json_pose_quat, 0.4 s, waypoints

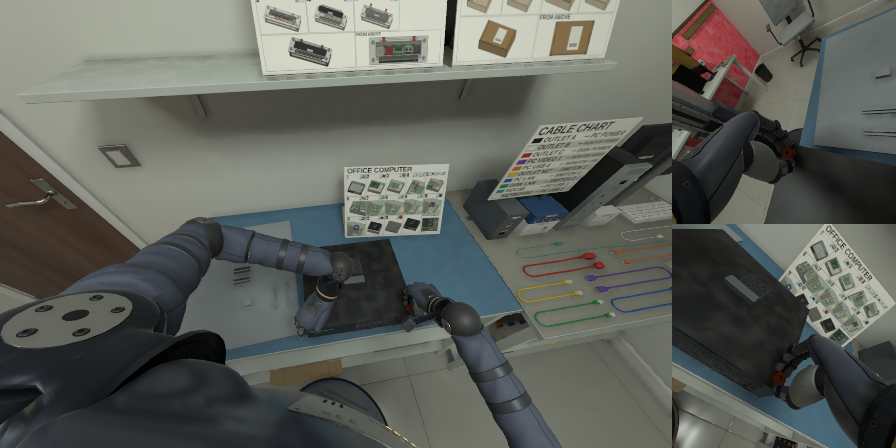R 437 -90 109, 0 0 -100, 85 53 0, 15, tips 13 30 124, 24 62 125, 5 59 124, -10 41 57, -22 41 51. L 287 172 109, 0 0 -100, 94 -34 0, 16, tips 14 -31 124, 24 -63 125, 6 -61 125, -10 -43 56, -22 -42 51. Base. Camera 121 28 788, 60 24 -76, 37 -93 0
{"right": {"position": [0.437, -0.090, 0.109], "rotation": [0.001, 0.486, 0.874, 0.000], "gripper": 0.015, "thumb": [0.013, 0.030, 0.124], "index": [0.024, 0.062, 0.125], "middle": [0.005, 0.059, 0.124], "ring": [-0.010, 0.041, 0.057], "little": [-0.022, 0.041, 0.051]}, "left": {"position": [0.287, 0.172, 0.109], "rotation": [0.001, 0.818, 0.576, 0.001], "gripper": 0.016, "thumb": [0.014, -0.031, 0.124], "index": [0.024, -0.063, 0.125], "middle": [0.006, -0.061, 0.125], "ring": [-0.010, -0.043, 0.056], "little": [-0.022, -0.042, 0.051]}, "base": [0.000, 0.000, 0.000]}

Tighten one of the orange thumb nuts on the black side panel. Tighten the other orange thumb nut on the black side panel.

{"right": {"position": [0.437, -0.091, 0.108], "rotation": [0.000, 0.067, 0.998, -0.004], "gripper": 0.020, "thumb": [0.014, 0.028, 0.124], "index": [0.024, 0.065, 0.125], "middle": [0.005, 0.062, 0.124], "ring": [-0.010, 0.040, 0.057], "little": [-0.021, 0.040, 0.052]}, "left": {"position": [0.288, 0.173, 0.108], "rotation": [0.002, 0.490, 0.871, 0.000], "gripper": 0.022, "thumb": [0.015, -0.028, 0.124], "index": [0.024, -0.064, 0.125], "middle": [0.006, -0.066, 0.125], "ring": [-0.010, -0.043, 0.059], "little": [-0.021, -0.041, 0.052]}, "base": [0.000, 0.000, -0.001]}
